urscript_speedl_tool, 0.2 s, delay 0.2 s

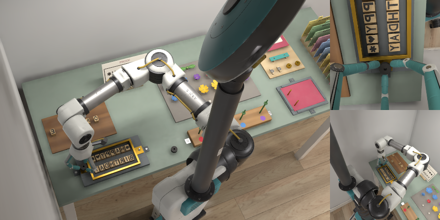R -136 1530 631, 0 100 0, -19 0 -98, 27, tips 0 -19 198, 17 9 199, -18 10 199. Base. Camera 1572, 10 86 50, 99 -11 0

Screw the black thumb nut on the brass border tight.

speedl(in_tool([0.001, 0.000, -0.005, 0.02, 0.00, -2.13]), a=5)
rq_move(198)
set_thumb([0.000, 0.000, 0.000])
set_index([-0.001, 0.008, 0.000])
set_middle([0.000, 0.000, 0.000])
set_base([0.000, 0.000, 0.00])
